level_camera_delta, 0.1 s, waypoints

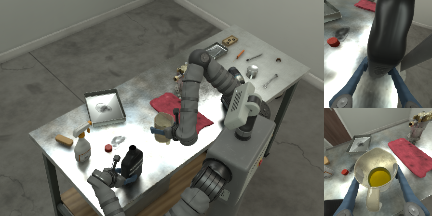R 119 1424 1310, -36 61 70, 89 1 46, 96. L -36 1544 1109, 45 65 62, 81 -1 -59, 53. Camera 1599, 6 70 71, 100 -8 0

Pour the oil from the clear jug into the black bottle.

R492472414477480491489 L503499524501499501491
